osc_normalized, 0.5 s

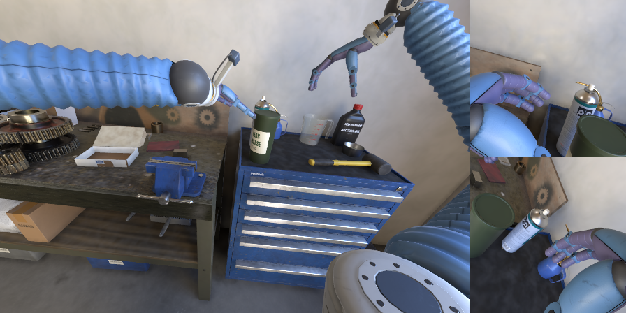R 347 -718 301, 0 0 -100, 100 0 0, 116, tips 15 -27 139, 23 111 142, 6 111 142, -11 111 137. L 508 -463 230, -18 -86 -47, -95 28 -16, 116, tips 15 27 139, 23 -111 142, 6 -111 142, -11 -111 138. Camera 126 -70 348, 62 -62 -49, -67 -74 9

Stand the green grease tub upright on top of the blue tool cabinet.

done
